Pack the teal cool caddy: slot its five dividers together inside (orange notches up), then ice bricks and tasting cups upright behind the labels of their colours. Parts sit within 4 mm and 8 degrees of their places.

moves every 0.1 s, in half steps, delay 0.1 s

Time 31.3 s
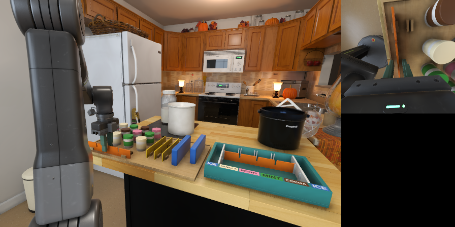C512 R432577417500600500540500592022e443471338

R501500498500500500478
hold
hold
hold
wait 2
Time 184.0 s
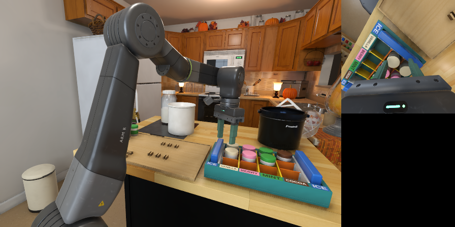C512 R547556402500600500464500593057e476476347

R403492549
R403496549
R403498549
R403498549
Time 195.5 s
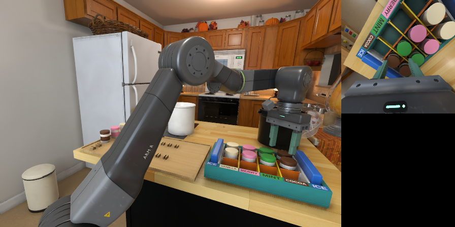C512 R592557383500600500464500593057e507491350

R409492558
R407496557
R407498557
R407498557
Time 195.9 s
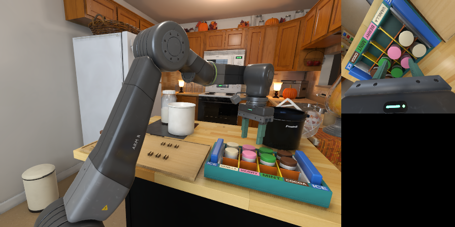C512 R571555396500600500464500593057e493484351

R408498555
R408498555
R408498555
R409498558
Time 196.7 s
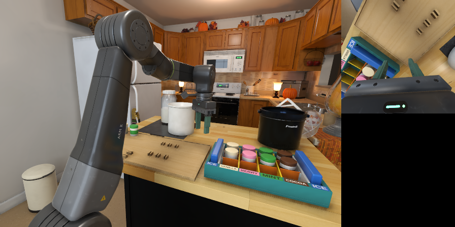C512 R528555424500600500464500593057e470477354

R408498555
R408496555
R408496555
R410498554
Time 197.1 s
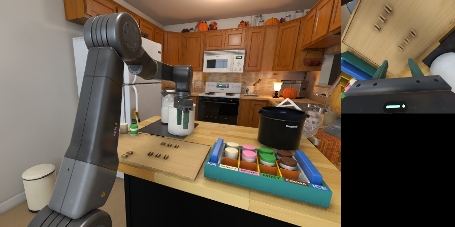C512 R508555437500600500464500593057e464477357

R410500554
R408498555
R410498556
R411498555
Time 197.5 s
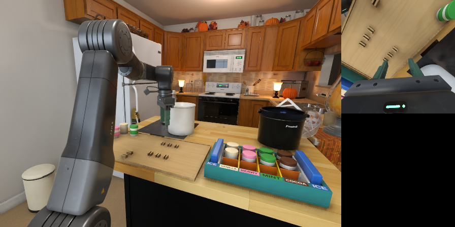C512 R490555448500600500464500593057e459479362

R410498554
R410498554
R411500555
R411500555
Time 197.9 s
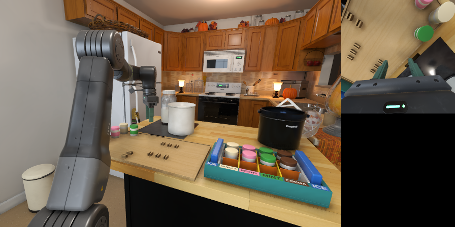C512 R470555461500600500464500593057e452482370

R412504553
R422514548
R436522536
R460522522
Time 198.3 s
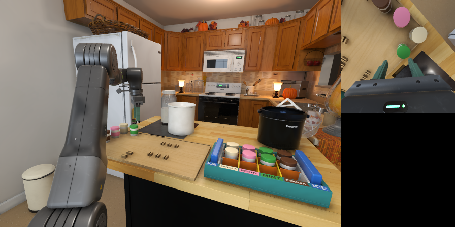C512 R452557472500600500464500593057e445488379

R483520509
hold
R500502497
hold
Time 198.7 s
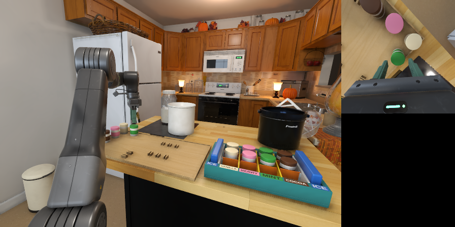C512 R448561475500600500464500593057e442491383

hold
R501498498
hold
R502498497
R504498495
hold
R501498498
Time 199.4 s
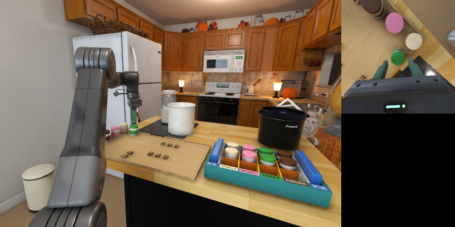C512 R448561474500600500464500593057e443491382

hold
hold
R500508497
R498518499
R499528502
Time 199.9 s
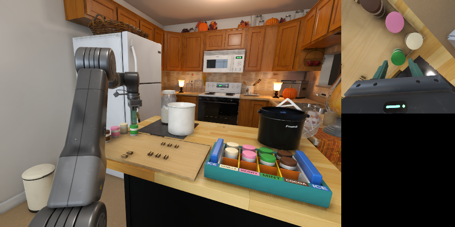C512 R448562475500600500464500593057e443491383

R500536500
R501534498
R500522497
R500508497
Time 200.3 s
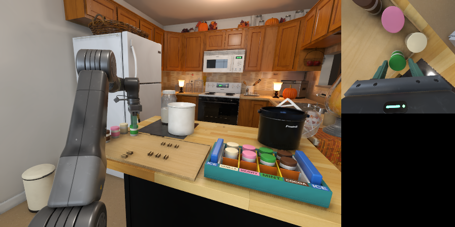C512 R448570475500600500464500593057e442492384

hold
R501498498500500500486
hold
hold
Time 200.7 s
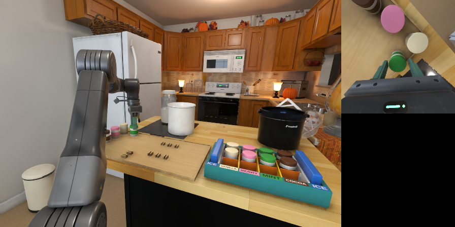C512 R448570475500600500464500593046e442492384

hold
hold
R500498497500500500497
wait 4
R500498497
R498498496
hold
hold
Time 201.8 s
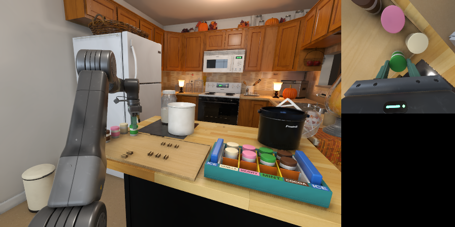C512 R448570475500600500464500593046e442492384

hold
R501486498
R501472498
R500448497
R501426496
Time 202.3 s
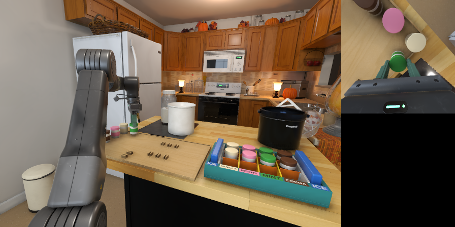C512 R448564475500600500464500593046e442491383

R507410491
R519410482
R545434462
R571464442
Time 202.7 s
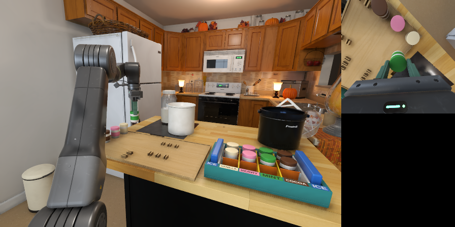C512 R453547471500600500464500593043e445487378

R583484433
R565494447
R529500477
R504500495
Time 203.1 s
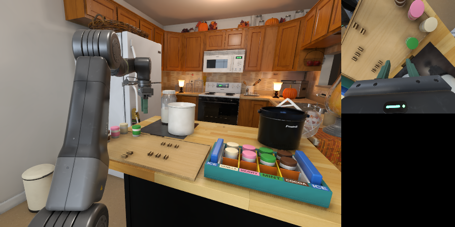C512 R466545460500600500464499593043e450482369

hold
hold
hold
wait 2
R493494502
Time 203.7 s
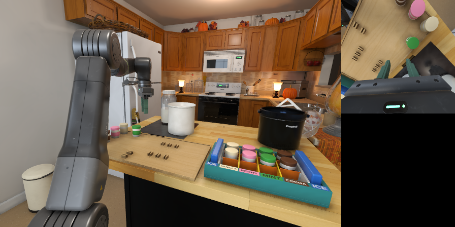C512 R466545461500600500464500593043e450482369

R483494512
R466516527
R455542538
R452560541
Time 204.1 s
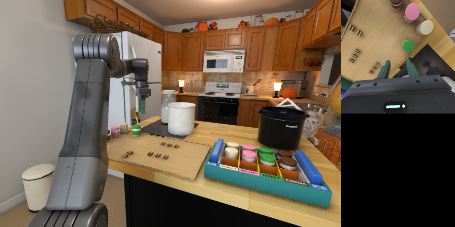C512 R459549467500600500464500593043e447485375

R457562535502500501517
R473550522
R487532507
R496514499
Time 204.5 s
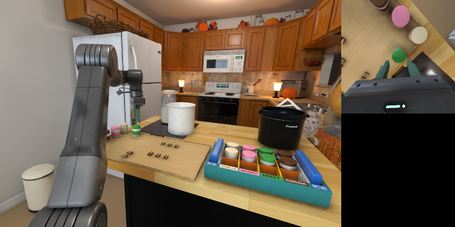C512 R453560472500600500464500593059e445489380

hold
hold
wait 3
R501506498
R500518500
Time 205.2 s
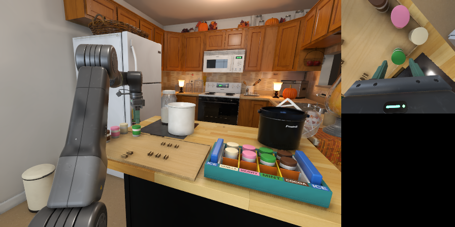C512 R453561472500600500464499593060e445489381

R498530499
R498538499
R500532497
R500522497
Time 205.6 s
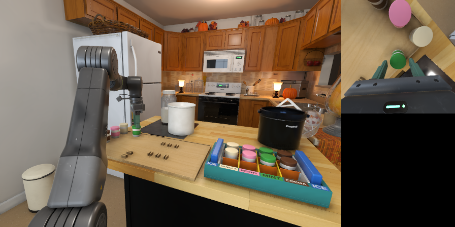C512 R452569473500600500464500593060e444490382

hold
hold
R500498497500500500483
hold
hold
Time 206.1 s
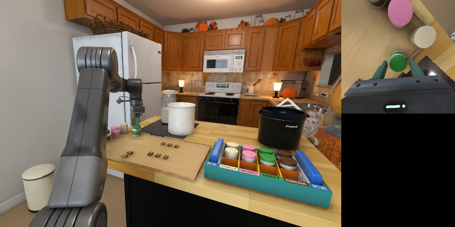C512 R452570472500600500464500593060e444490382

R501498498
hold
hold
hold
R500498497501500498497
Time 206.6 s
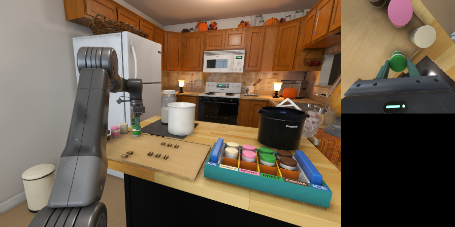C512 R452570473500600500464500593046e444491382

R500498497501500498497
R500498497500500500500
hold
hold
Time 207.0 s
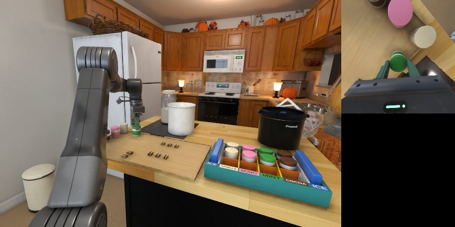C512 R452570472500600500464500593046e444490382

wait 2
R501486498
R501470498
R500444497
R501422496
